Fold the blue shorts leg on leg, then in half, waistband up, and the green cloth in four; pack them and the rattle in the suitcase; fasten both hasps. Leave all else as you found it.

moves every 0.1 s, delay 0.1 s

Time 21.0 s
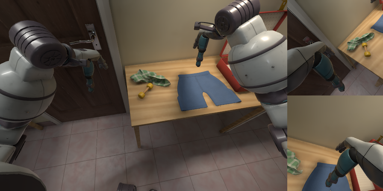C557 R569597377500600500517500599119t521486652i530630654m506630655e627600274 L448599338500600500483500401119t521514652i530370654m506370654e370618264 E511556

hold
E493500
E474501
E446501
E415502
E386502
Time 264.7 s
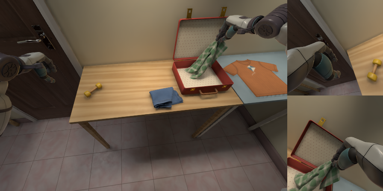C555 R606585411494592539486461591000t519548654i529560654m503560654e667553264 L385604352494598520530521407040t522473653i529412655m506412655e361614223 E494554

R495475494501498500500e503490496
R494475493501498501500
R492475493501497501500
R491475492502497500500
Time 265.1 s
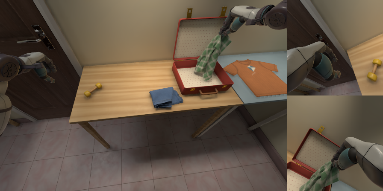C555 R604575408492591540483459590000t519548654i529560654m503560654e668549263 L385604352494598520530521407040t522473653i529412655m506412655e361614223 E494554

R491476492502497500500
R489478491502497501500
R487480491501497501500
R486482491501496501500
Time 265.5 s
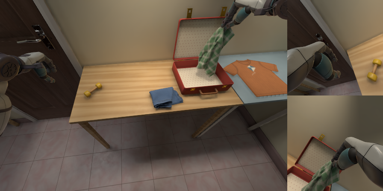C555 R599564404490590542479456588000t519549654i529560654m503560654e669547261 L385604352494598520530521407040t522473653i529412655m506412655e361614223 E494554

R482483491502494501500
R478483490502494501500
R473483488501494500500
R469484488501493501500
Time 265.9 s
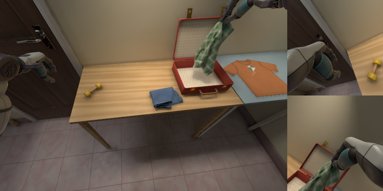C555 R591557399486589544473454585000t519549654i529560654m503560654e669547262 L385604352494598520530521407040t522473653i529412655m506412655e361614223 E494554

R465486488501493501500
R463487487501493501500e496500510
R461488487502493501500e496500510
R460490487502493501500
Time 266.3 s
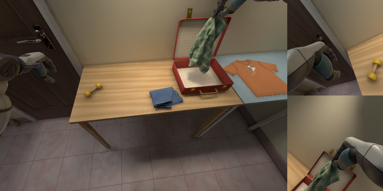C555 R575551394481588544465452581000t519549654i529560654m503560654e667547266 L385604352494598520530521407040t522473653i529412655m506412655e361614223 E494554

R460494487501492501500
R462496487501493501500
R463498488501494501500
R464499488501494501500
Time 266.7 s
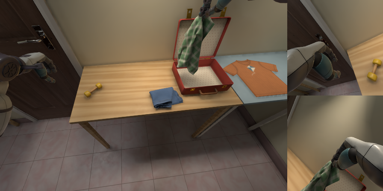C555 R558549388476587543457450576000t519549654i529560654m503560654e664550272 L385605352494598520530521407040t522473653i529412655m506412655e361614223 E494554

R464500488501495501500e491505516
R464500488500495501500e491504517
R464500488500495500500
R464501488500495500500
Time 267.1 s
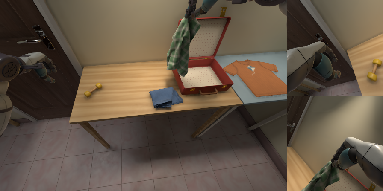C555 R542548382472586542452450572000t518549654i529560654m503560654e659553280 L385604352494598520530521407040t522473653i529412655m506412655e361614223 E494554

R465500489501496501500
R466501489501496501500
R467501489500495501500
R467501489500495500500
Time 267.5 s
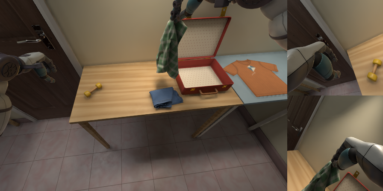C555 R527549377469586541448449568000t518549654i529560654m503560654e653557288 L385604352494598520530521407040t522473653i529412655m506412655e361614223 E494554

R467501490500496500500e483504521
R468501490500496501500e484504519
R470502491501496501500e483505518
R471503491501496500500
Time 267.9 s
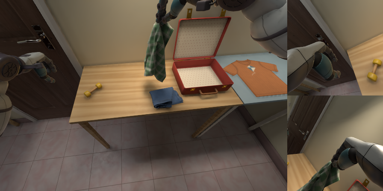C555 R513549372466586539444448565000t518549654i529560654m503560654e646559297 L385604352494598520530521407040t522473653i529412655m506412655e361614223 E494554

R472501491501497500500
R472501491500497501500
R474502492500497501500
R475503493500497500500
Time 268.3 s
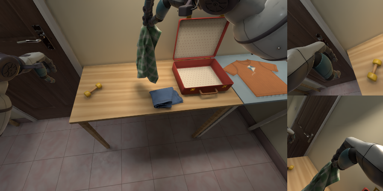C555 R501550368464585538441448562000t518549654i529560654m503560654e638562304 L385604352494598520530521407040t522473653i529412655m506412655e361614223 E494554

R477503493500497500500
R478502494501497500500e486502512
R480502494501497500500
R482502494
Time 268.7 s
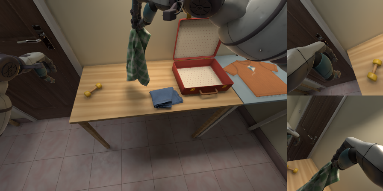C555 R491551365462585537439447559000t518549654i529560654m503560654e632564309 L385604352494598520530521407040t522473653i529412655m506412655e361614223 E494554

R484503495500498501500
R485502496500498501500
R491501498
hold
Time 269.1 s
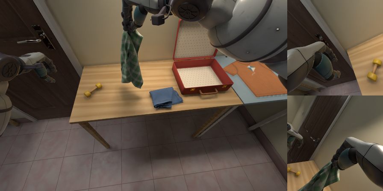C555 R484552363461585536437447557000t518549654i529560654m503560654e627566313 L385604352494598520530521407040t522473653i529412655m506412655e361614223 E494554

hold
R501500500
hold
hold
